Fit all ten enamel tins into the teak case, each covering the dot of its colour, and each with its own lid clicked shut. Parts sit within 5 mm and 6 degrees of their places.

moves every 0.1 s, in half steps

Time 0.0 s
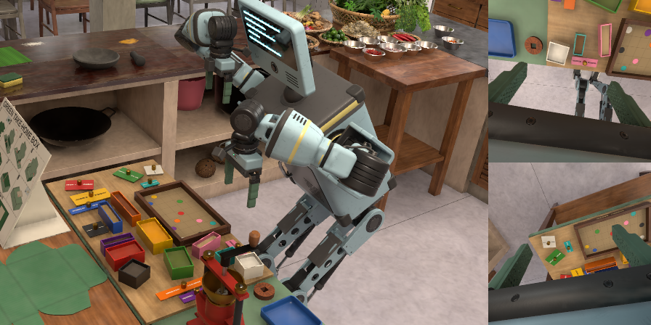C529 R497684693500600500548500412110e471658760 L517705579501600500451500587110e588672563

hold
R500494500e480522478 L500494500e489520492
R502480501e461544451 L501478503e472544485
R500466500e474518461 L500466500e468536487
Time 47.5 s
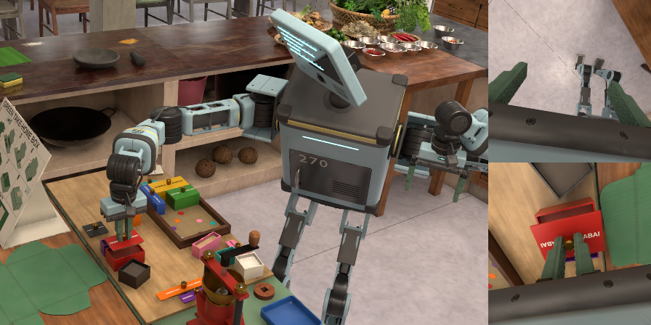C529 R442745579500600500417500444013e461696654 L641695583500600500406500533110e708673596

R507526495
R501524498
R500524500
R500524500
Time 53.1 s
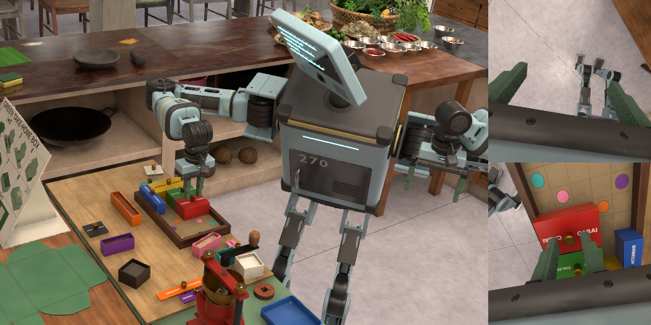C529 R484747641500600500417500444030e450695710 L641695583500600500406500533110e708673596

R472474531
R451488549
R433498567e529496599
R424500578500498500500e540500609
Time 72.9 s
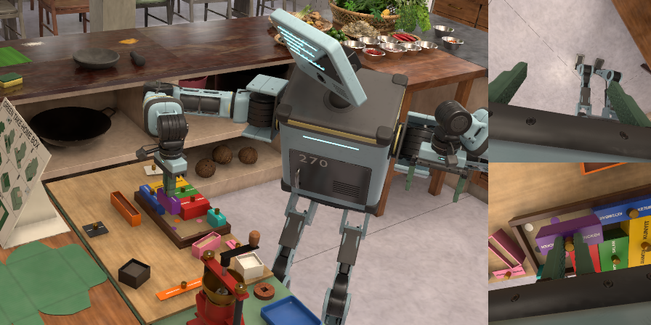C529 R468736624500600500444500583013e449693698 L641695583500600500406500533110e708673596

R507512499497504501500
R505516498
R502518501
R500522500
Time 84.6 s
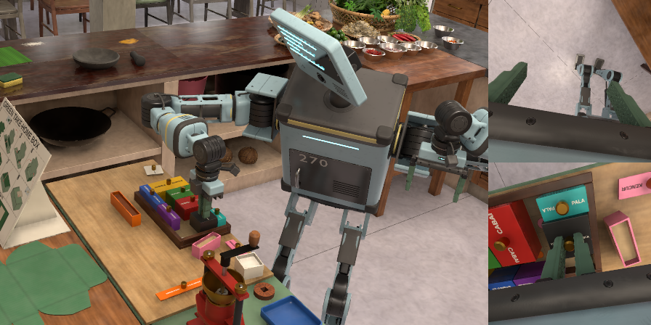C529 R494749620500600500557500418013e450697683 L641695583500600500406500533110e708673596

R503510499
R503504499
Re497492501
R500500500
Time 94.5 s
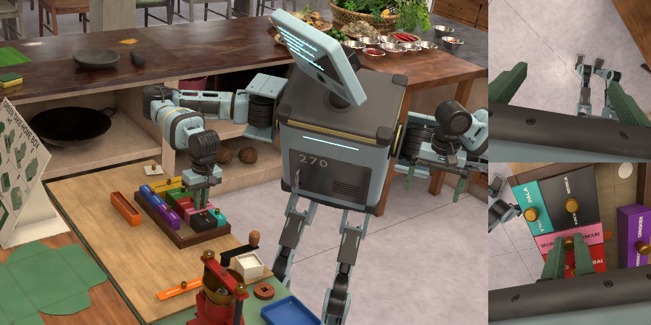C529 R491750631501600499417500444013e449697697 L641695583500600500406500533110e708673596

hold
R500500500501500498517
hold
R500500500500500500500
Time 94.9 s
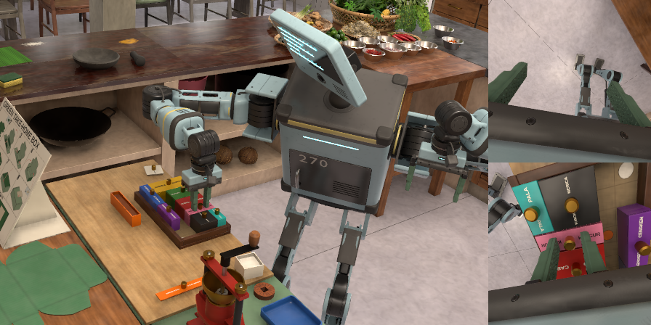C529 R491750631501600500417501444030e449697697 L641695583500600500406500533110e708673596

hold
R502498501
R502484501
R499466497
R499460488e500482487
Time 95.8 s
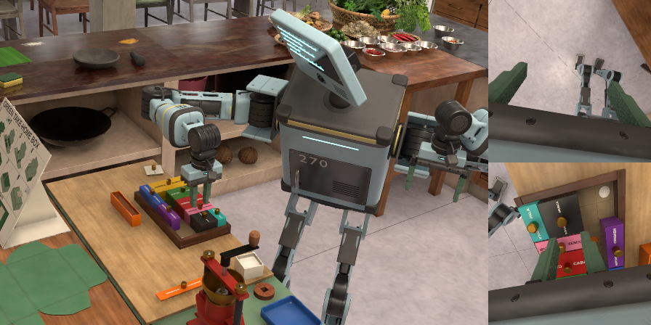C529 R490742621500600500417500444030e450694686 L641695583500600500406500533110e708673596

R490502388
R492502385e526498401
R492502385500498500500e533494407
R490500384e539496408
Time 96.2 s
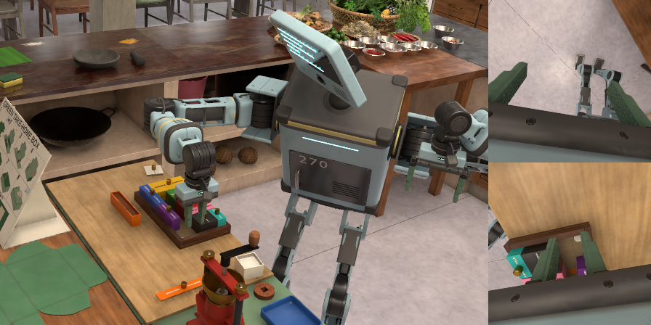C529 R488742596500600501417501444030e455694665 L641695583500600500406500533110e708673596

R491504382e547498405
R490520384e554508408
R490524384e563508408
R490534393e569512414
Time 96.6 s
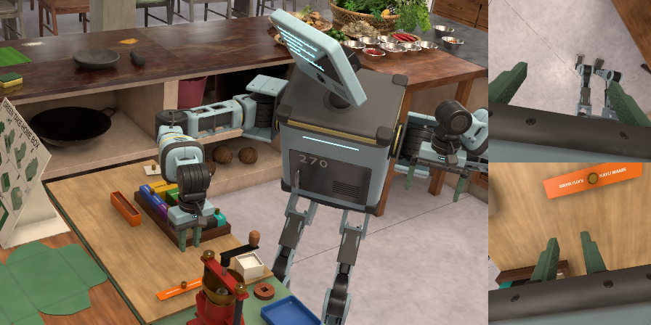C529 R486744570501600501418501443030e467695644 L641695583500600500406500533110e708673596

R491536404
R494522430
R496512458
R496502480
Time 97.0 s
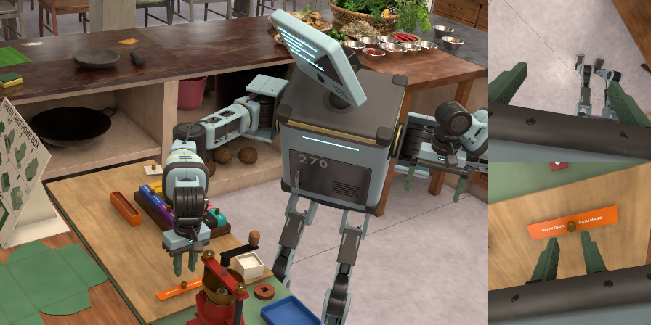C529 R485749554500600500418501443030e481697631 L641695583500600500406500533110e708673596

hold
R498500499
hold
R500504500
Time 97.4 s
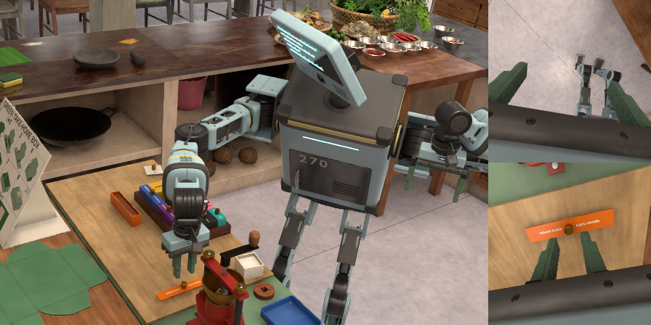C529 R485749553500600500418500443030e481697631 L641695583500600500406500533110e708673596

R500518500500498500500
R499534502
R498546504
R500554504
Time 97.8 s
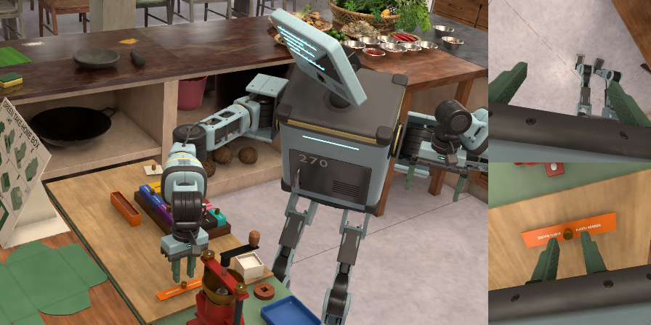C529 R485753553501600496418499443030e480699632 L641695583500600500406500533110e708673596

R500552504
R500546504513500504470
hold
hold
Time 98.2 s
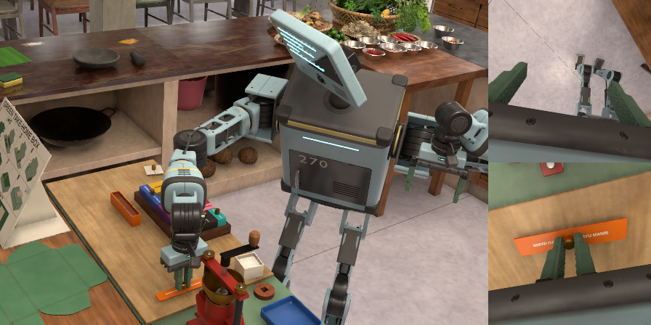C529 R485760553501600499418500443013e481702631 L641696582500600500406500533110e708673596

hold
hold
R500500500
hold
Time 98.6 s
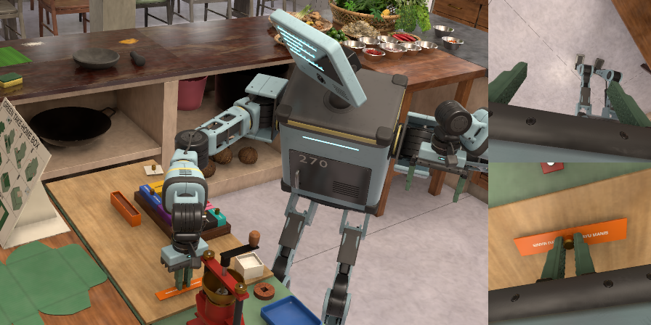C529 R485760554500600500418500443013e482702631 L641695583500600500406500533110e708673596

hold
R492482512500506500500
R481460529499516502500
R466436555499530502500
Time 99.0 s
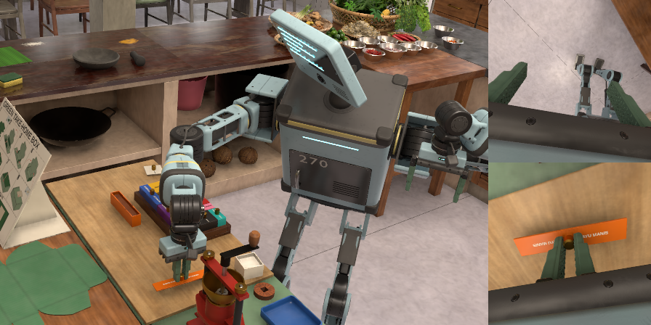C529 R482755558499600500413499450013e478700634 L641695583500600500406500533110e708673596

R453428577500542500500
R442446592501550498500
R437472601501556498500
R438490603500556500500
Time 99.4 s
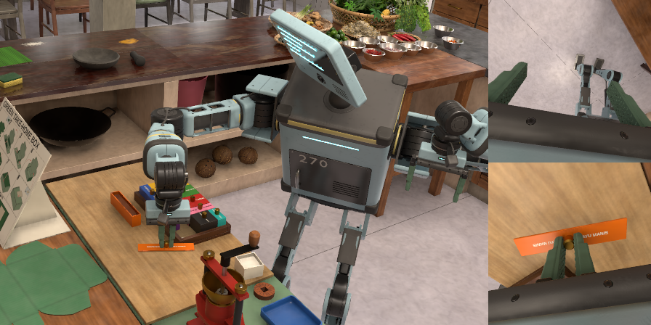C529 R469745579500600499401500487013e462696652 L641695583500600500406500533110e708673596

R437496605500556500500
R437500605502556501500e457494606
R438500603502556501500
R438498603500556500500
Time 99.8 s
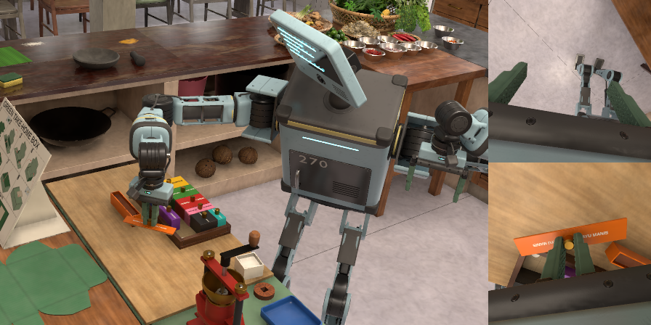C529 R456745601500600500404500529013e452695676 L641695583500600500406500533110e708674596

R438498603500556500500
R436500602502556501500
R440500600502556501500
R442500596500552500500
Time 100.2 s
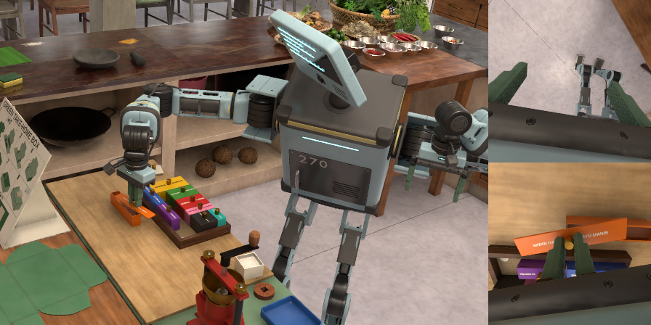C529 R442745624500600500425500567013e449695698 L641695583500600500406500533110e708673596

R449500586500546500500
R462498564500534500500
R478498536500520500500
R490500515502510501500
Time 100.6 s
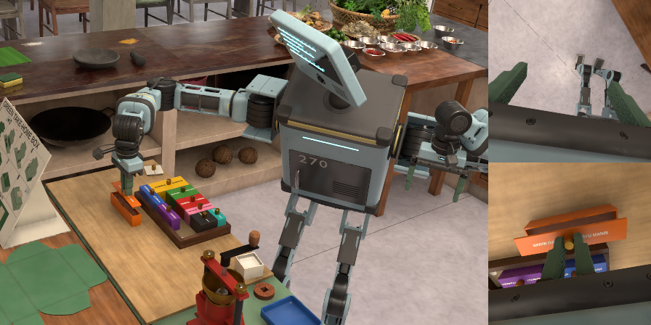C529 R435745636500600499442500582013e451695711 L641695583500600500406500533110e708673596

hold
hold
R498512499501496498500
R498524499501494498500
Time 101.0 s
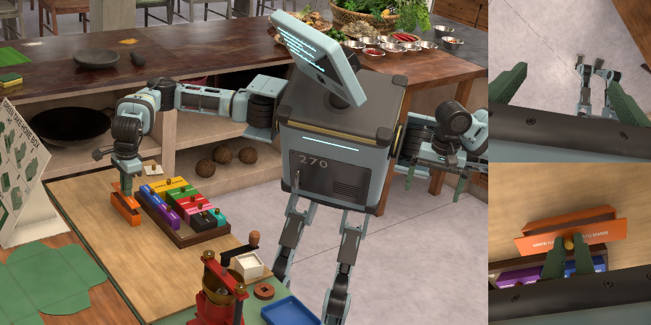C529 R435747636500600501441500581013e451695711 L641695583500600500406500533110e708673596

R498528499501496498500
R500526500
R500526500
R500524500
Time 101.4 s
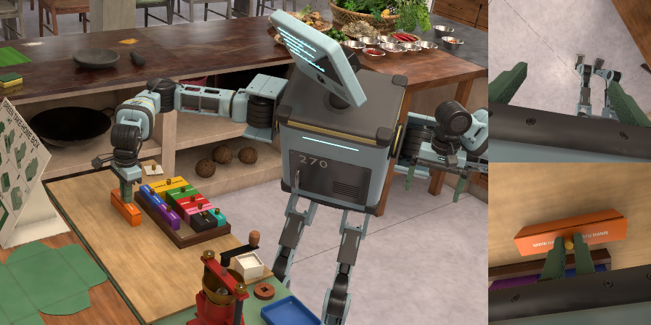C529 R435752636501600501440500580013e450696711 L641695583500600500406500533110e708673596

R500526500
R499534502500500500500
R499534502
hold
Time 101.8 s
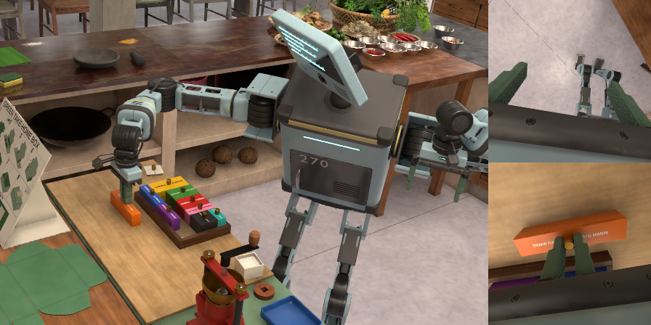C529 R434753636500600499441501581013e451696712 L641695583500600500406500533110e708673596

hold
R500516500
R500496500
R504462500
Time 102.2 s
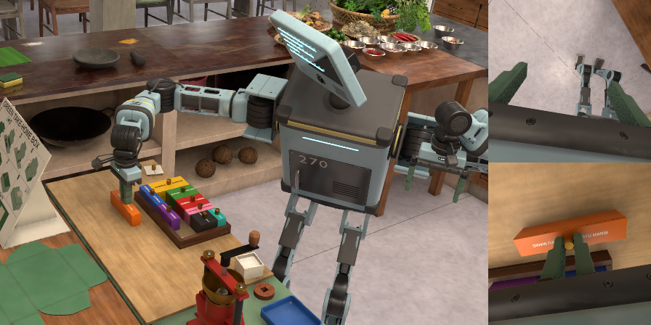C529 R434752636501600500441500580013e451696711 L640695583500600500406500533110e708674596

R514426498
R539412497499502502500
R564418496
R585442495499502502500
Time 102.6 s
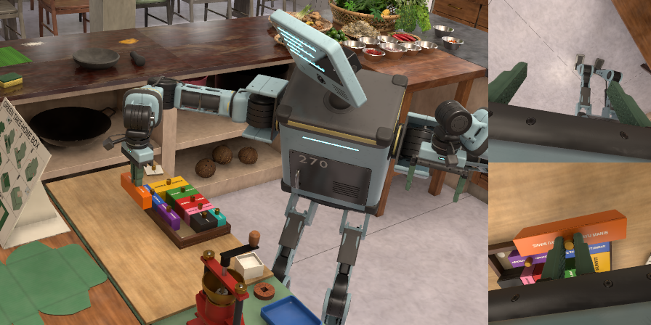C529 R443736636500600500441500581013e451694711 L641695583500600500406500533110e708673596

R603468495500504500500e497490492
R605492496e496492489
R594508495501502498500e496498485
R569518496e495502487
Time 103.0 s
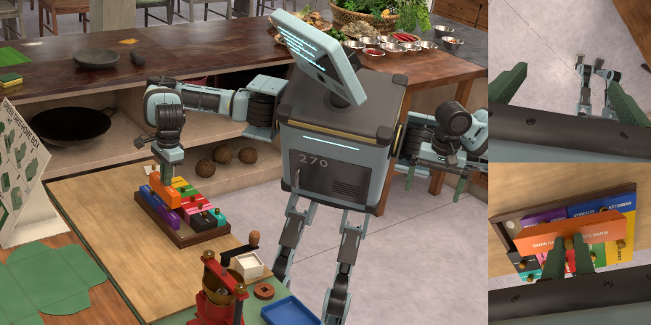C529 R464733635499600500443499582013e450693709 L641695583500600500406500533110e708673596

R543518499498502499500e499500493
R521512499
hold
hold
hold
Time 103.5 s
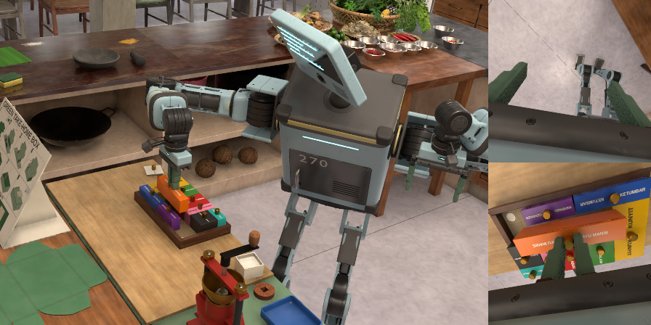C529 R470736634500600500444500583013e450693708 L641695583500600500406500533110e708673596

R504508502501498498500
R507514504499496497500
R505518503
R502520501
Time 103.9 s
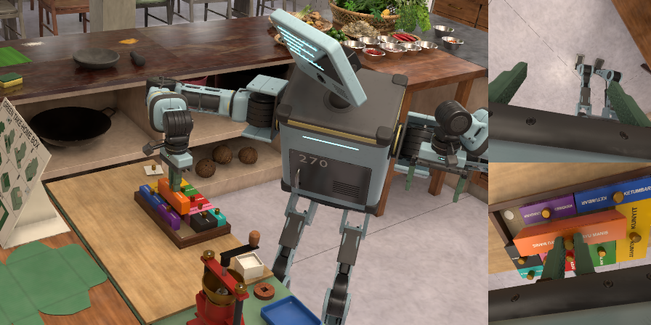C529 R471738635501600499442501582013e450694709 L641695583500600500406500533110e708673596

R500524500
R500526500
R499530502
R500532500
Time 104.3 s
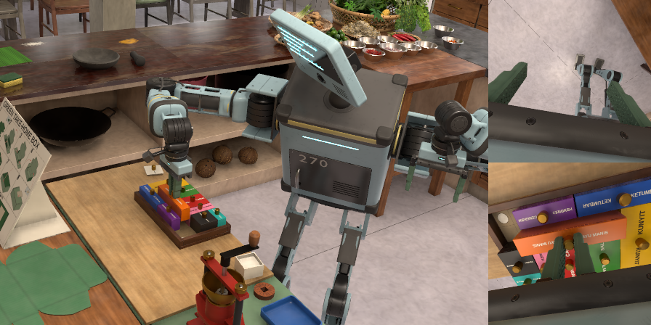C529 R471744635501600499442501582013e450695710 L641695583500600500406500533110e708673596

R501530503
R501526503
R499518502
R499510502
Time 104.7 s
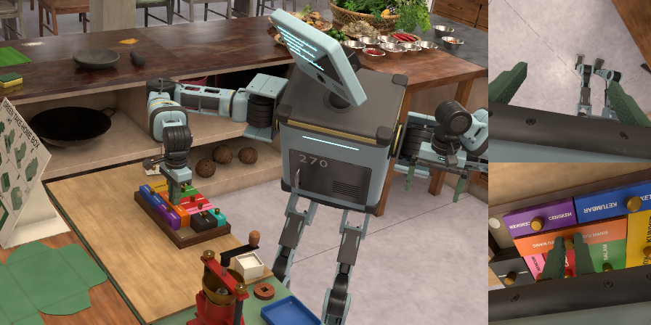C529 R471750635501600499442501582013e450696710 L641695583500600500406500533110e708673596

R500504500
hold
hold
R500500500
R500500500501500498517
